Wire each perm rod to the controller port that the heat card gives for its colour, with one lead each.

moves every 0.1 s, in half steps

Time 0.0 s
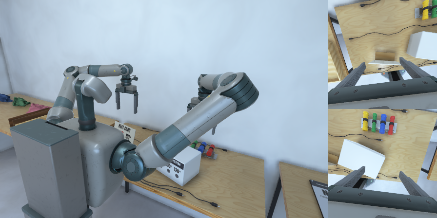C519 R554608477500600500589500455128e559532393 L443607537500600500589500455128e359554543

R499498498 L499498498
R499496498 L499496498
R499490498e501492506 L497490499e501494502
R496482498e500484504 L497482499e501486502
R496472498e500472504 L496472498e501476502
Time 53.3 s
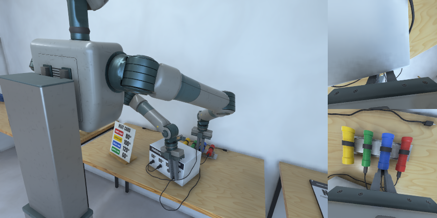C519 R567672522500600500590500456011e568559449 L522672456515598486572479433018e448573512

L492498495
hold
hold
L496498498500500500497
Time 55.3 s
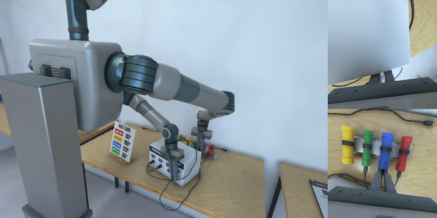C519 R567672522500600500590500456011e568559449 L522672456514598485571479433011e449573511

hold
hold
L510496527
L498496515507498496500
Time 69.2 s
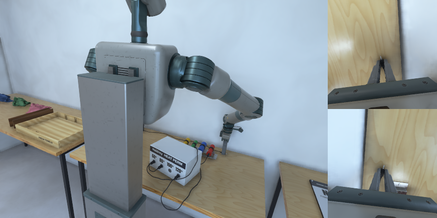C519 R616683541500600500456500410014e612569469 L458683619500600500543500590014e409568568

R499498498500500500493 L499498498501500502486
R499498498500500500493
R499498498500500500494
R499498498500500500494
R499498498500500500494
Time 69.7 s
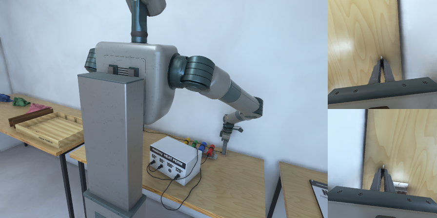C519 R616683542500600500456500410011e612569470 L458683619500600500543500590011e409568568

hold
hold
R501498497500500500510
R501498497500500500507
hold
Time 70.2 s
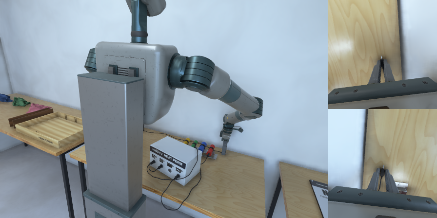C519 R616683542500600500456500410021e612570470 L458683619500600500543500590011e409568568

hold
R496496498
R493496500
R491498501
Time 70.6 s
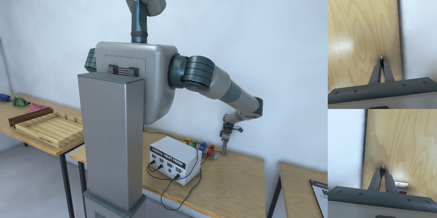C519 R616683542500600500456500410018e612569470 L458683619500600500543500590011e409568568

R494498501502500499497
R496498500
hold
R499498498500500500500
hold
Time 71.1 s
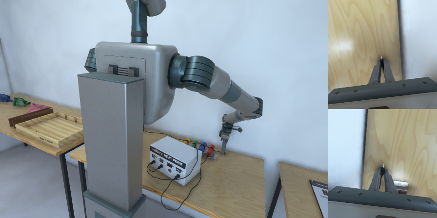C519 R615683542500600500456500410015e612569470 L458683619500600500543500590011e409568568

R499498498500500500485
hold
hold
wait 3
R500472496 L501470497
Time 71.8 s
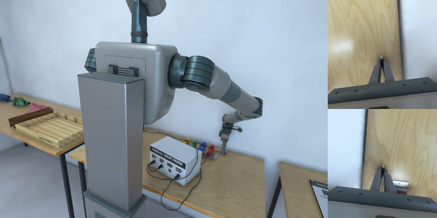C519 R615683542500600500456500410011e612570470 L458683619500600500543500590011e409568568

R500444496 L502440496
R506408491 L508400490
R508384483 L515374479
R516368476 L520358471e457420517
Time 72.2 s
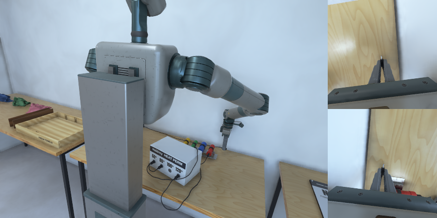C519 R615674542501600500456501410011e618562466 L459674619500600501543500590011e403559570

R516362473 L525354468e466416517
R519360474 L527352467
R519362474e538420467 L527354464
R519362474498498501500 L529356459
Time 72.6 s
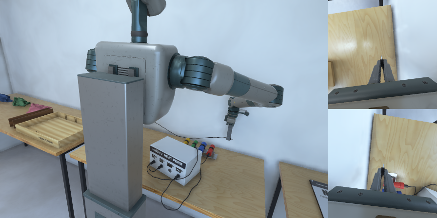C519 R619649538500600501456501410011e626549458 L464647613500600501543499590011e396546573

R521362473498494501500 L533360451
R518360472498486501500 L537366439
R516360473500478500500 L543376426499504498500
R511360472499472498500 L549394408497510499500
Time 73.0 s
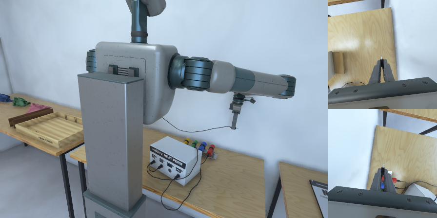C519 R622629534500600501460501408011e632537451 L469627606500600501543499590011e393535573

R505360474498466497500 L554414393497520499500e517462508
R495360473498464497500 L559438379493530497500e530474510
R484362475499464494500 L561458370490540495500e532482510
R467368473499464494500 L556478364484544493500
